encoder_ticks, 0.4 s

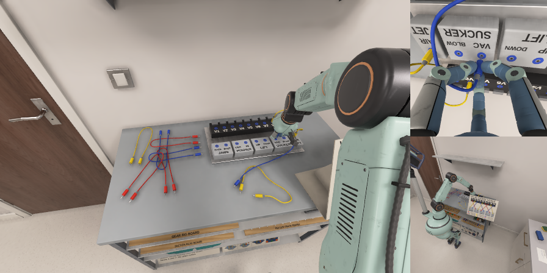R joints 17 30 97 0 24 -79, 566 -183 943, 33 -14 -93, 45 89 3, 8, tips 0 -12 147, 10 7 147, -11 7 146. Torso joints 274. Base. Camera 52 202 1523, 67 -7 -74, -10 -99 0
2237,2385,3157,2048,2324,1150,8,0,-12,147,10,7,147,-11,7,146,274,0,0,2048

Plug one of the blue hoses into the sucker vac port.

2237,2393,3157,2047,2315,1151,0,0,0,141,-4,-2,138,2,-1,139,274,0,0,2048
